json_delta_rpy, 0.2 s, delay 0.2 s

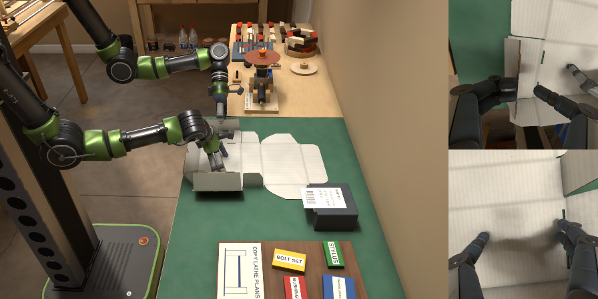R 569 0 20, 38 -3 -93, 2 -100 4, 112, tips 0 -66 145, 12 63 147, -12 62 147. L 548 196 66, 1 -18 -98, 3 -98 18, 22, tips 0 24 130, 12 -16 128, -12 -16 128. Base. Camera 641 -872 813, -6 77 -64, 100 6 -3

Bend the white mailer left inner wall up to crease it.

{"right": {"position": {"x": 0.3, "y": -0.1, "z": -0.2}, "grip": 0.90}, "left": {"position": {"x": -14.9, "y": 8.3, "z": 11.7}, "rotation": {"roll": -1.0, "pitch": -0.2, "yaw": 5.6}, "grip": 0.46, "index": {"index_x": 0.0, "index_y": -6.1, "index_z": -0.6}, "middle": {"middle_x": 0.0, "middle_y": -5.7, "middle_z": -0.6}}}
